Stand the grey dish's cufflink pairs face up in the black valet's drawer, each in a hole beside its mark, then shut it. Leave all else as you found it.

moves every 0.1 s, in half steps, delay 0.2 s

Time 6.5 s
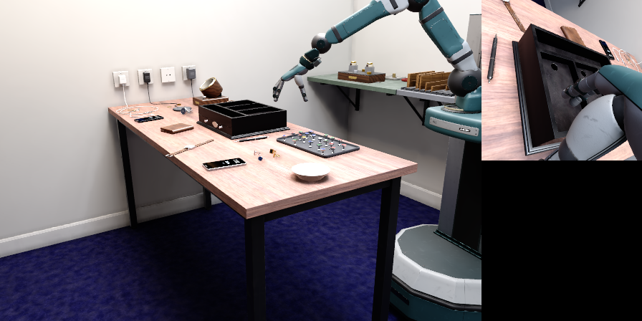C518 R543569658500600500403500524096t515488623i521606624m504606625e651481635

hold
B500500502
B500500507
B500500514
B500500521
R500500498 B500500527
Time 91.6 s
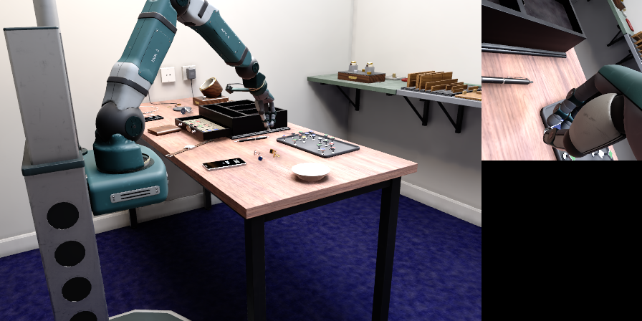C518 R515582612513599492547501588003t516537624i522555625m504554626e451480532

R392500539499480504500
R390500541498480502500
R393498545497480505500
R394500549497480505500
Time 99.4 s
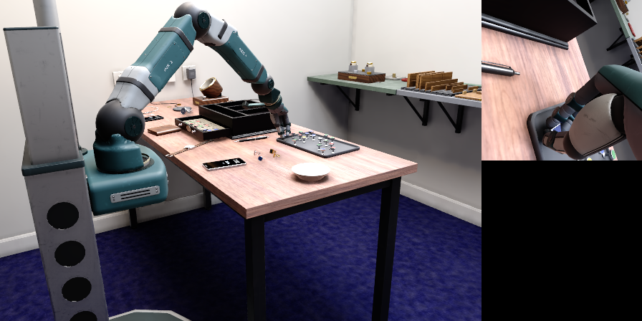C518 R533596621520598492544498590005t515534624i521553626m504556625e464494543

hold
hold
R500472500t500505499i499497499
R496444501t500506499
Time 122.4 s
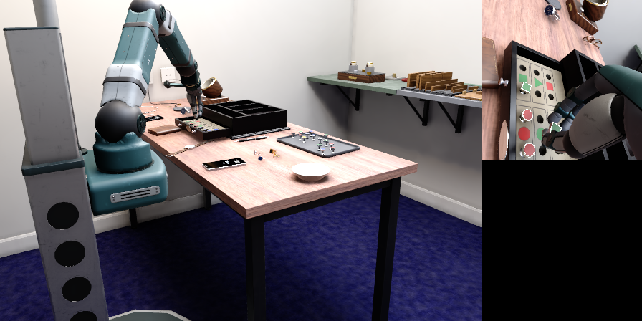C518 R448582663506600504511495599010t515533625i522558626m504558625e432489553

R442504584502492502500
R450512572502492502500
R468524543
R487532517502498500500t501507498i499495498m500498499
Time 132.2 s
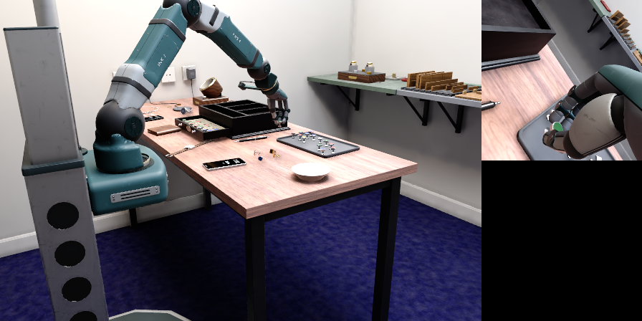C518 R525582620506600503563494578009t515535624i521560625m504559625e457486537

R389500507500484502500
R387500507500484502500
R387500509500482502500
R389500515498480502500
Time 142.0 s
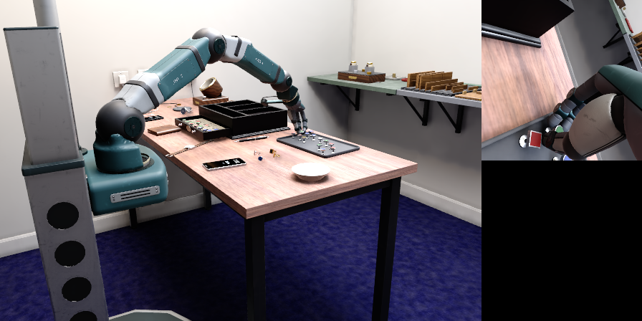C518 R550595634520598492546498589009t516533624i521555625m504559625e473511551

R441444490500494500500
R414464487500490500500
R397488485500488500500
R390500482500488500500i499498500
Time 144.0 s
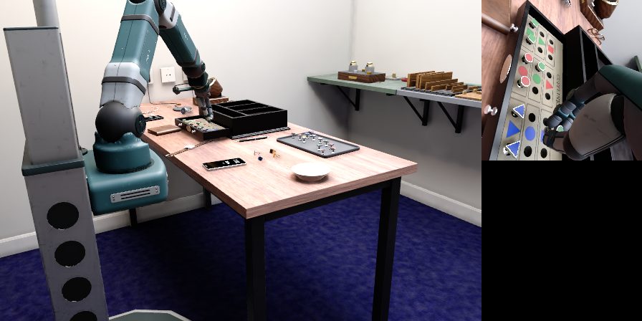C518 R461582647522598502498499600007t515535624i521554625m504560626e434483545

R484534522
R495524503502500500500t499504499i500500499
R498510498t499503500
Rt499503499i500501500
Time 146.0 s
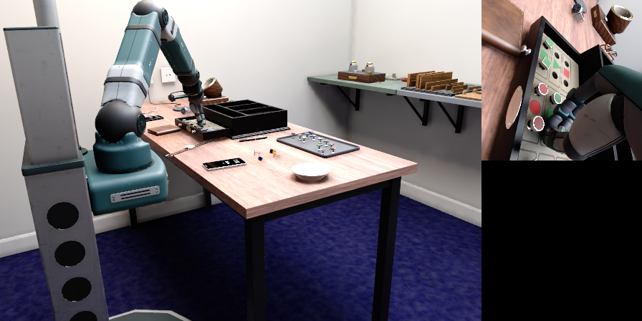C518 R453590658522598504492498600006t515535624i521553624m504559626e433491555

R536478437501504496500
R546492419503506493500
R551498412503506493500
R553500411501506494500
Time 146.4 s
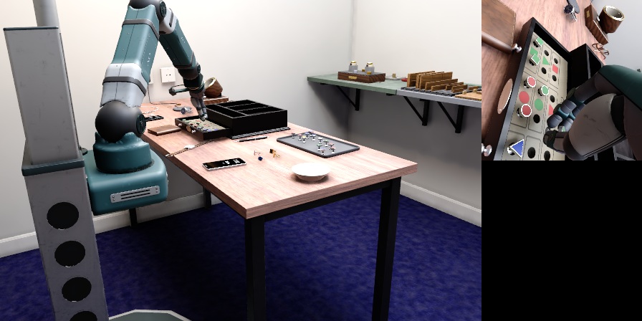C518 R457583652523597504493497600006t515535624i521553624m504558625e433485548

R555500413501508494500
R563502420503510493500t500503500m500498499
R572500426502510491500t500502500
R583500436500512492500
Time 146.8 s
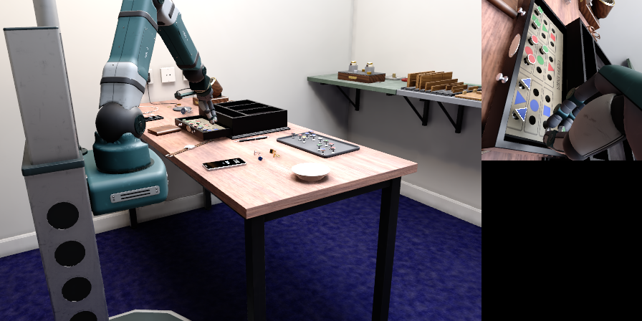C518 R468583633528596505498495600006t515535624i521553624m504558625e435478536

R589500447500514492500
R596502460500514492500t499503499i500499500m500497499
R601502465498514492500
R601500467498514492500t500504499i499498500
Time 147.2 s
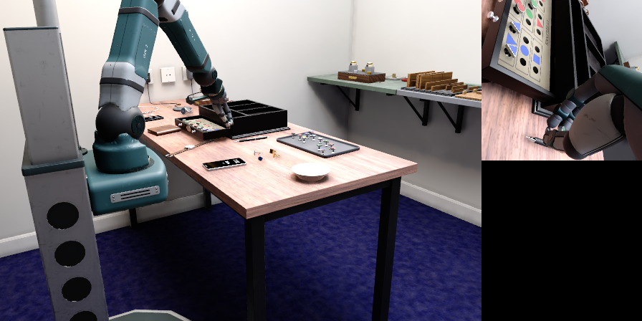C518 R484583619534594504507493600006t515535624i521553624m504558625e438475530

R601500467500514492500t500504499
R600500469500512492500m500496499
R600500469500512490500t500504499m500496498
R599500467498512490500
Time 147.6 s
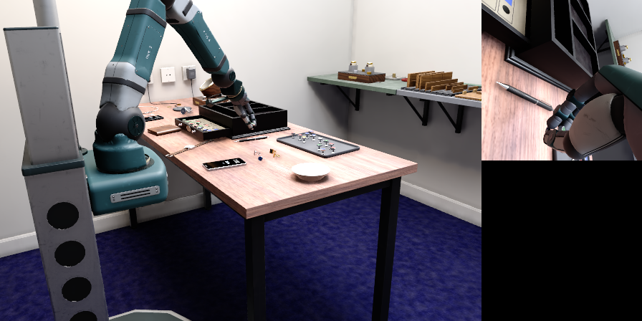C518 R505583612540592500517493598004t515536624i521552624m504558626e445477530

R599500467498512492500
R600500469498512492500
R600500469498510490500
R599500467498510490500
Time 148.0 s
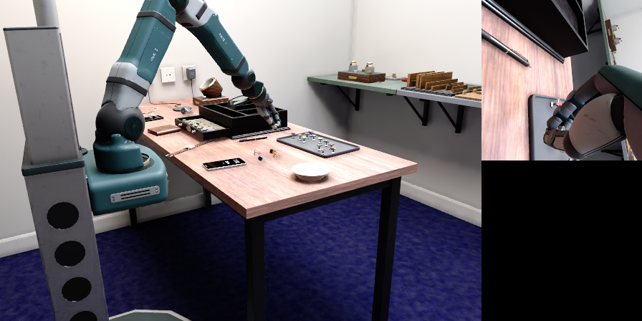C518 R526583606545589495525493597004t515536624i520551624m504558625e453480530

R594504468498510490500
R576516474498508492500t499505499i500499500
R553530481
R529540490499502496500
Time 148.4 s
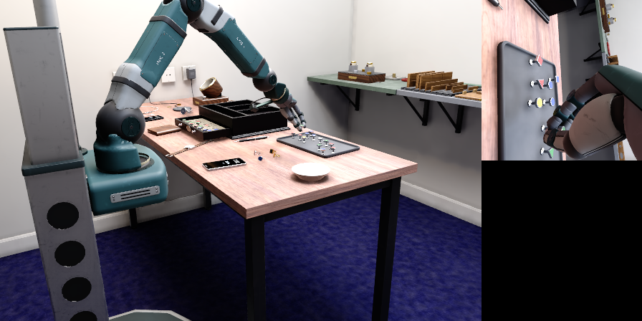C518 R547583599550586491532492595004t515536624i520551624m504558625e461485531

R509542496t498502499i501500500m501496499
R502542498
R500536498
R500522500m500497499
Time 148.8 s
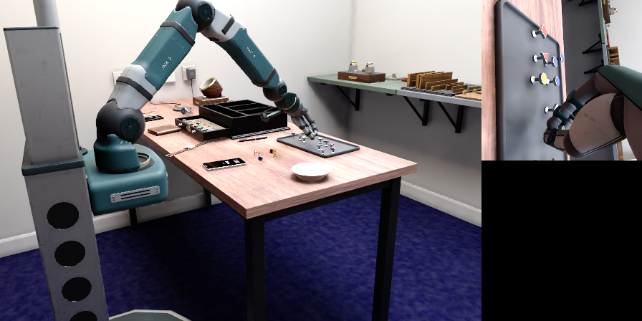C518 R554591597551585489533492594004t515536624i521551625m504558625e468490533

hold
hold
R500500500t500502500
hold
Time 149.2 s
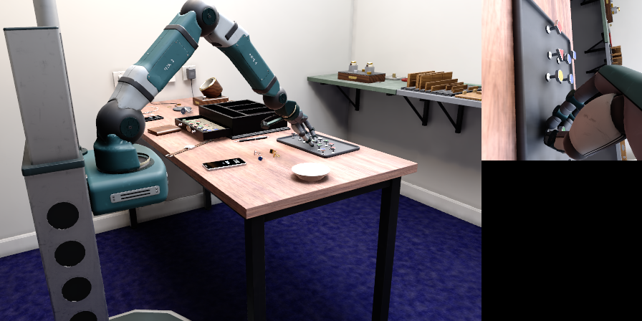C518 R554596597552585489533492594004t514535624i521551625m504558626e469492534

hold
Rt500504499m500496498
hold
hold
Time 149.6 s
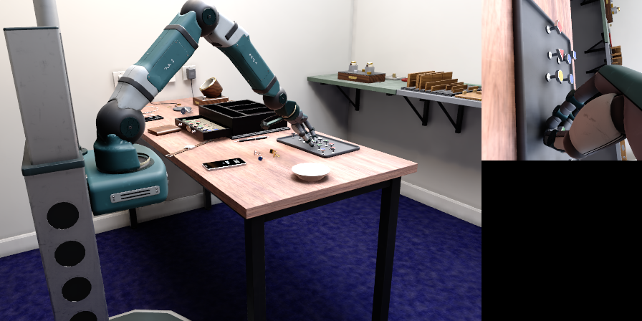C518 R554596597552585489533492594005t515535624i521551625m504558626e470492534

R500502500500498498500
R498502500499498496500
R498504500499496496500
R498504500497496496500
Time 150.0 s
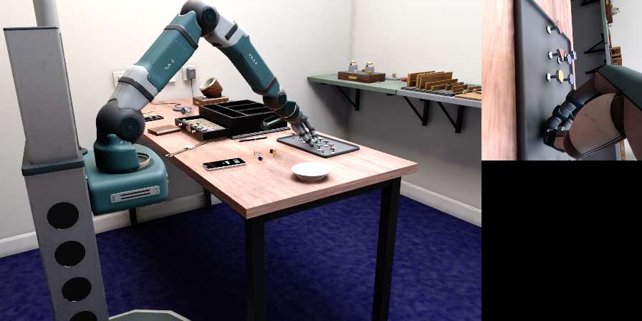C518 R554597597552584489533492594004t515536624i521551625m504558626e470492534

R500506498497496496500
R500506500499498496500
hold
Rt499502499m500497499
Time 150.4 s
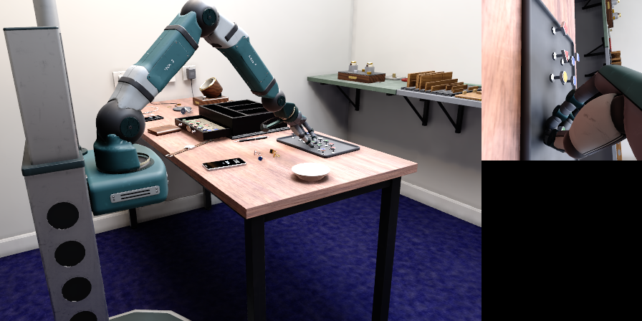C518 R554597597555583489530492595004t515536624i521551625m504558626e470493535

Rt500501500m500499500
R500504498t500499500i500502500m500501500
Rt500497500i500504500m500503500
Rt500495500i500506501m500505500
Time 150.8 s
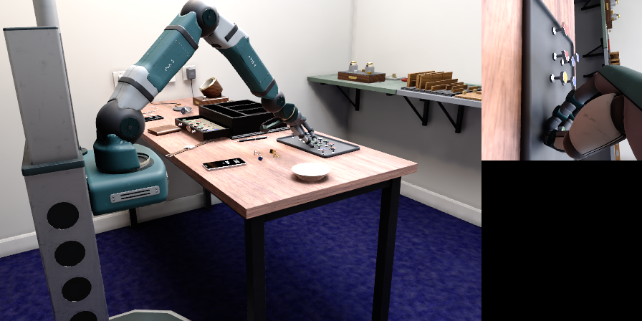C518 R554597597556582490530492595005t515535624i521551624m504558626e470493535

Rt500488500i500518501m500511499
Rt500492500i500521501m500508499
Ri500521501
Ri500514500
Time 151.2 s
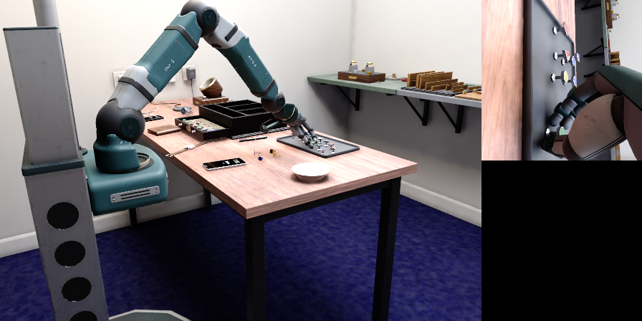C518 R554598597556582490530492595021t515527624i521560624m504566625e470493535

Rt501499500i500501500
R500500500i500494500
R500484500t502498501i500492501
R500466500t501502501i500497501m500496501
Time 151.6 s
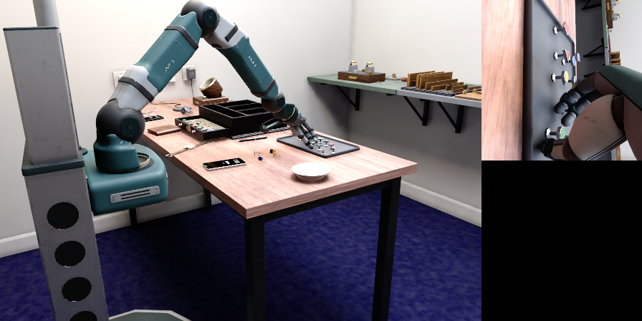C518 R554598597556582490530492595031t514526624i521575625m504569625e470493535

R500458500503504505500t500504500i500496500m500496500
R502466500506510511500t500502500m500499500
R504478499511518516500t500506499i500494499m500499499
R504488497513522522500t500501500i500499500m500499500
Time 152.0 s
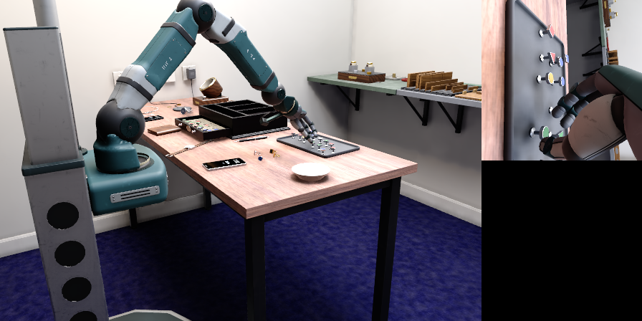C518 R554591597553584490532491594024t515528624i521568626m504566625e468490533

R504492497513524524500t500505499i500498500m500497500
R504494497513524524500t500498500i500501500m500501500
R504494497513524524500t500499500i500499500m501500500
R504494497513526522500
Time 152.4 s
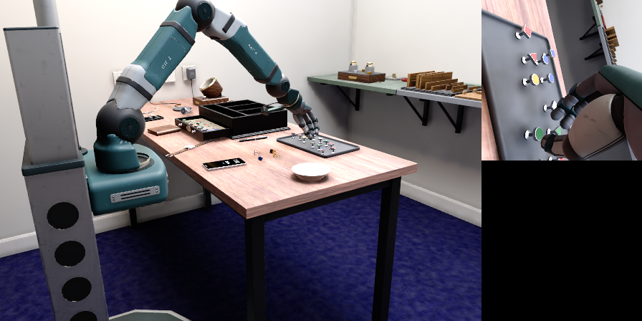C518 R554589596537592491548489587019t515531624i521565625m504564625e467489532

R501494496513526522500m500499500
R503494495513526522500
R503496495512526520500
R504500497510524518500
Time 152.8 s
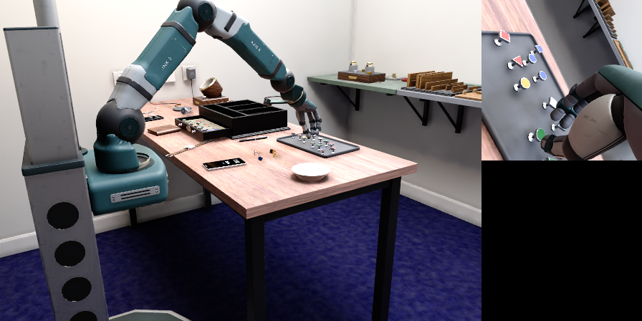C518 R554588596520598494566491575020t515530624i521565625m504565625e468489531

R502508498507518513500
R500518498504510507500
R500516500503504504500
R502508500
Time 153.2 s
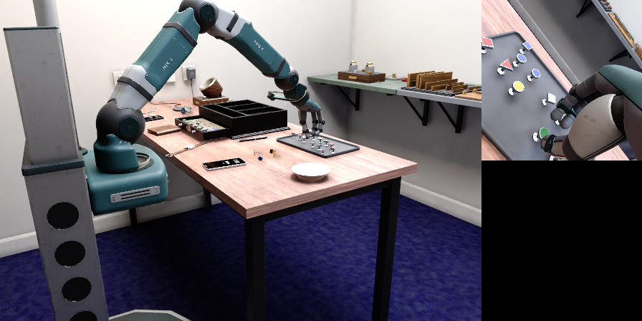C518 R554589595508600499577495563020t515530624i521564625m504564625e469490531

R500502500500500500500
hold
hold
hold
R504510501
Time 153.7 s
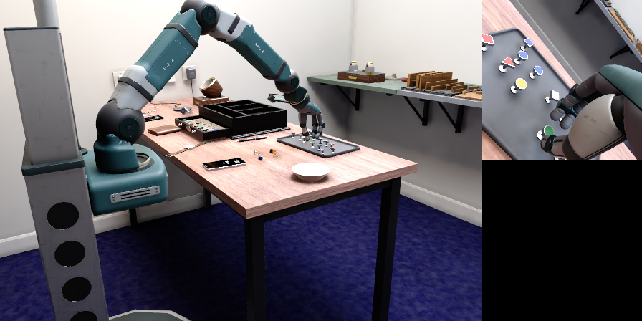C518 R554591595507600500578495563020t515530624i521564625m504564625e470491532

R509520502
R509524502
R502520502
R500512500
hold
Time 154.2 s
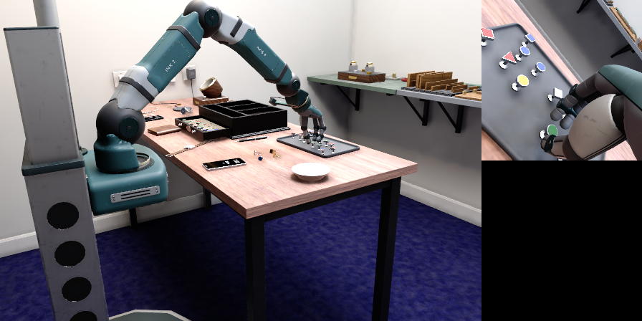C518 R555594596507600499578495563020t515530624i521564625m504564625e472493533

hold
Rt500504500i500496500m500496500
hold
Ri500495500m500495500
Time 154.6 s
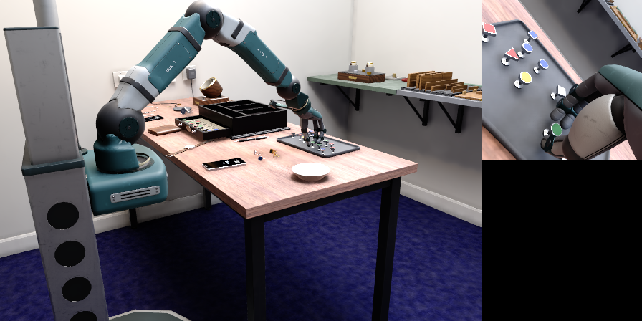C518 R555596596507600500578495563020t515530624i521564625m504564625e472494533

Rt500504500i500495500m500495500
Ri500495500m500495500
Rt500499500i500501500m500498500
Rt500502499i500498499m500500499
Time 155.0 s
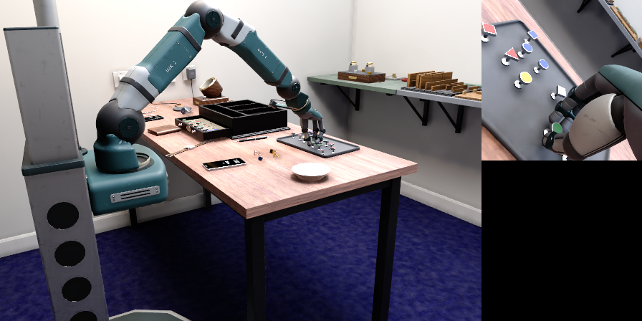C518 R555596596507600500578495563011t515533624i521559626m504558625e472494533

Rt500503499
Rt500505499i500497499m500499500
hold
hold
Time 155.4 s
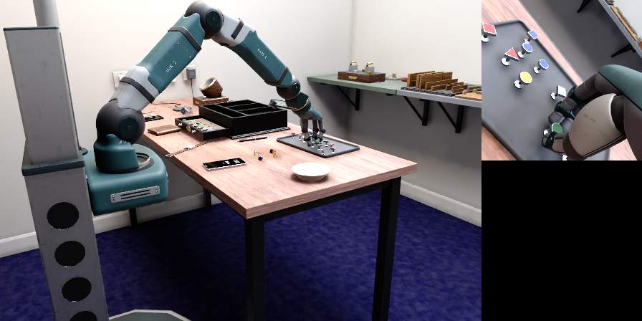C518 R555596596507600500578495563011t515533624i521559625m504558625e472494533

hold
R500472500t500505499i500497499m500498499
R494442501t500506499i500496499
R473432508500496500500
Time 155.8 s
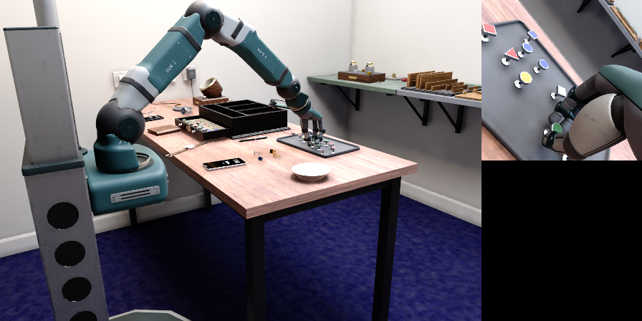C518 R555595596507600499578495563010t515533624i521559625m504558626e472494533

R446444517500492500500t500506498
R419466525500488500500
R402486531500484500500i499496499m500497499
R395498534500482500500
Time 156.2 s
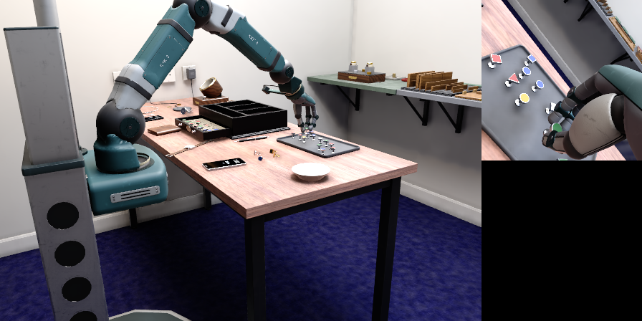C518 R547583598507600500575495566009t515534624i522558625m504558626e466487530

R393502536500482502500t501507499i499495499
R393500536500482502500
R393500536500480502500t501507498
R391500535500480502500
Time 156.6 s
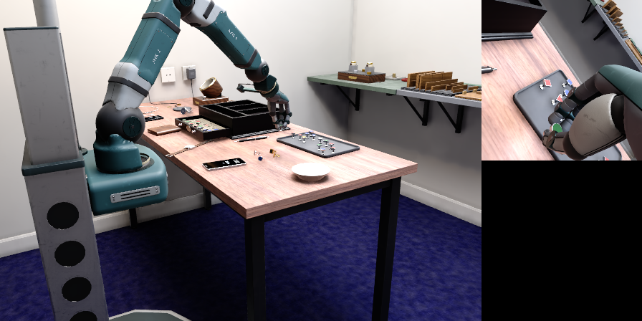C518 R525582605507600501566494575009t515534625i521558626m504558626e455481530

R391500537500480502500
R391500537500478500500
R391500537500478500500
R392498539500478502500
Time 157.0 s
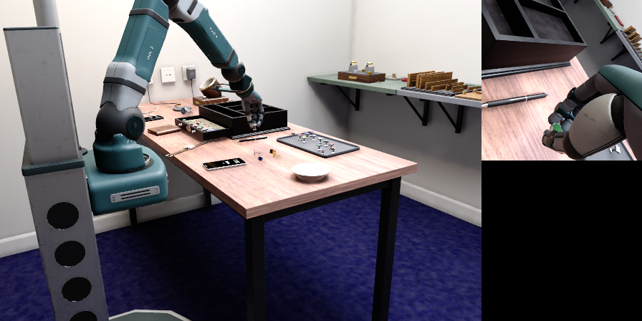C518 R503582613507600502554494584009t516534624i521558626m504558626e446477529

R393500545498478502500
R402500559500478502500
R411500572500478500500
R421500584500480500500
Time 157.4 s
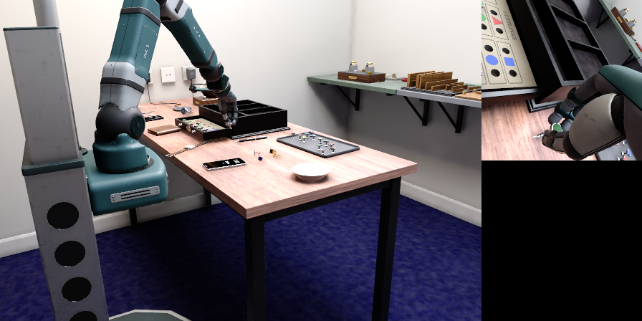C518 R481582621506600503540495592009t516534624i521558626m504558626e439476530

R431500592500482500500
R438500597500484502500
R441502598500486502500
R446506593502486500500
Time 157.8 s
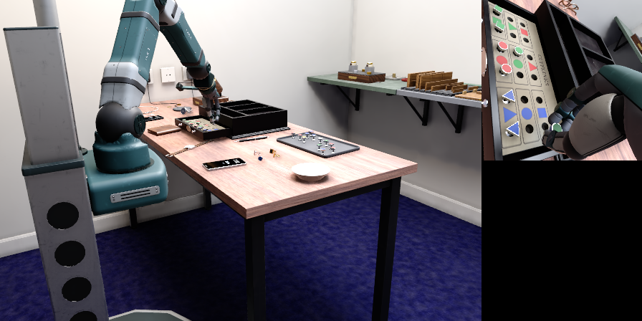C518 R466582639506600503526495597009t516534624i521558626m504558626e436479539

R452510584502488500500t499507498
R468522552
R486532521
R497524505502500500500
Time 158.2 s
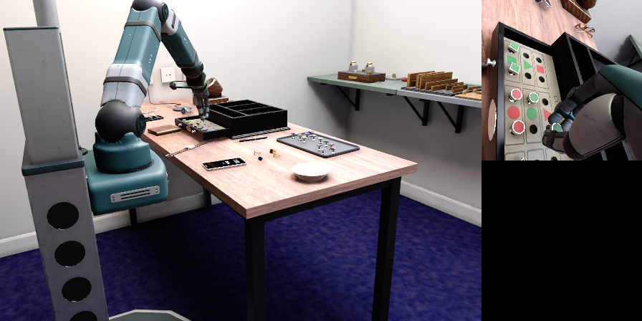C518 R455584658505600504517496599009t515534624i521558626m504558626e434488551

R500510500
R500502498
hold
hold
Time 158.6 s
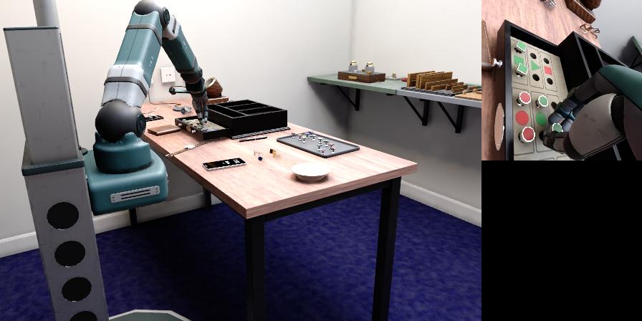C518 R454588659505600504516495599009t515534624i521558626m503558626e434491555

R498504498
R498506498
R498508498
R500508500
R500506500
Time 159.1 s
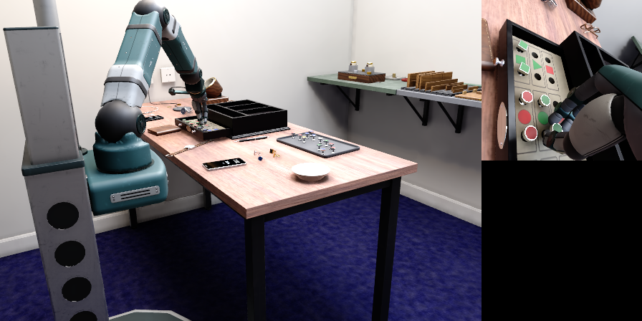C518 R454589659505600504516495599009t515534624i521558626m503558626e434491555

hold
hold
hold
R500504500
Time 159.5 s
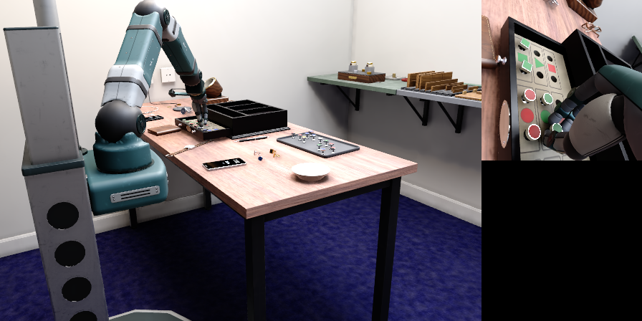C518 R454590659505600504516495599009t515534624i521558626m503558626e434491555

R500508500t500505499i500497499
Rt500502500i500499500m500499500
Rt500499500i500501500m500501500
Rt500497500i500503500m500503500
Rt500496500i500504500m500504500
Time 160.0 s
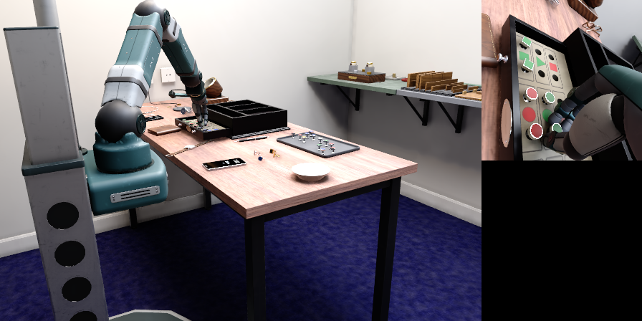C518 R454591659505600504516495599010t515533625i521558626m503558626e434492556

hold
Rm500502500
hold
R500496498t500498500
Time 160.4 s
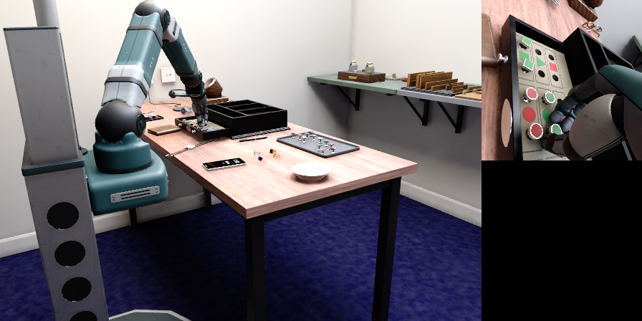C518 R454591659505600504516495599018t515530625i521563626m503562626e434492556

R503476495
R509458486t500501500i500501500m500501500
R525464454500504498500
R543486422500508498500
R552498407500512498500
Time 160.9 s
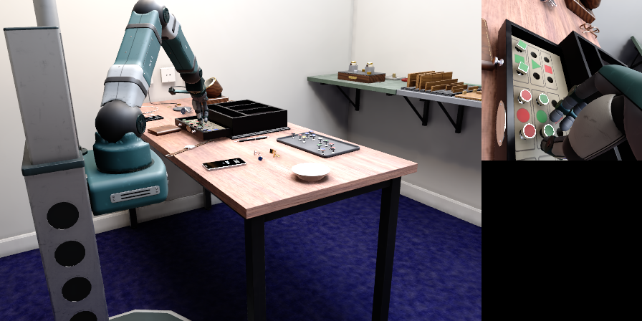C518 R455586658505600504516495599019t514529625i521563626m503563626e434489553

R556500405498512498500i500500499m501500499
R561500408498512498500
R568500412498514498500
R581500428498516498500
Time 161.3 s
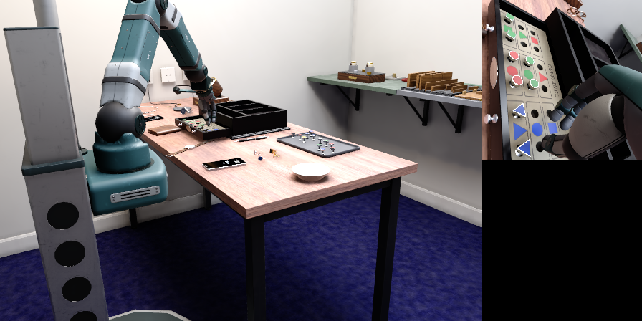C518 R464585640507600504524495597018t515530625i521563626m504563626e436481541

R595502448497518496500
R606502472497518496500
R612502489498516498500
R614500499500516498500
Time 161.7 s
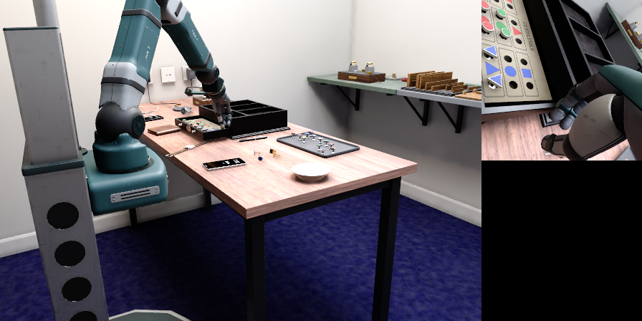C518 R481585624509600502535495594018t515530625i521563625m504563625e440477534

R615500501499514496500
R613500501499514496500
R613500503500514498500
R613500503500512498500
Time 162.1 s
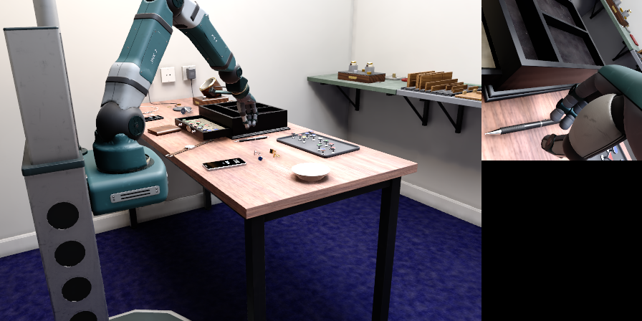C518 R504585623510599499546496589018t515530625i521563625m504563625e449482537

R611500502499510496500
R611500502499510496500
R611500502500510498500
R607506502500510498500
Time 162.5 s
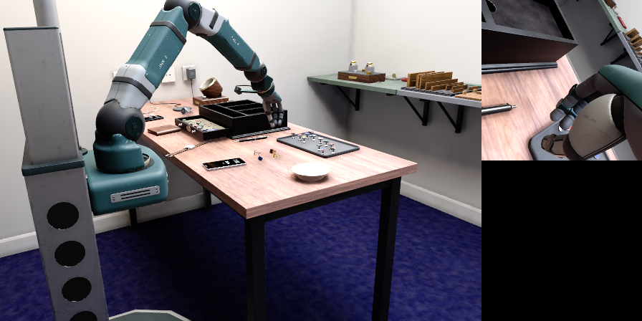C518 R528585624512599497554496584018t515530625i521563625m504563625e459490541

R597512502500508498500
R564522501500504498500
R531530500
R510522498
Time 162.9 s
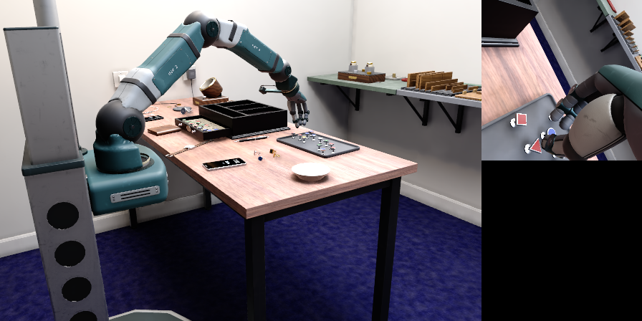C518 R550586625512599495560496580018t515530625i521563625m504563625e471502545

hold
hold
R500500500
R500500500500500500500
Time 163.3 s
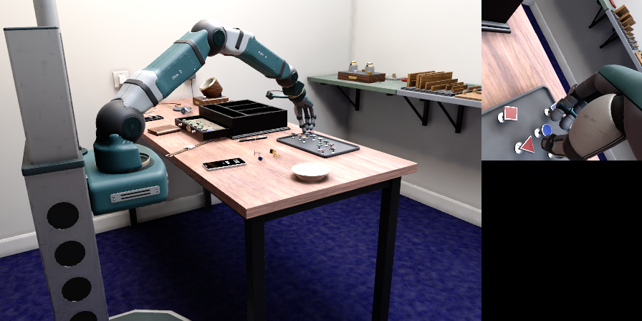C518 R554591625513599495560496580018t515530625i521563625m504563625e473506546

R500500500
R500502500
R503512504
R503520505
R503522505
